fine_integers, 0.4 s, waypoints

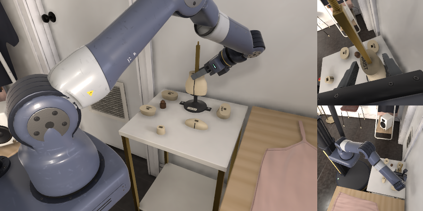R 635 4 158, -6 79 -62, 100 9 1, 59. Base. Camera -46 -388 507, 63 57 -54, 64 -76 -5
63470,357,15792,-15917,-17433,-7847,5878,0,0,0

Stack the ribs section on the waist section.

59386,-3338,18690,-15822,-17532,-7878,6178,-2,-5,0
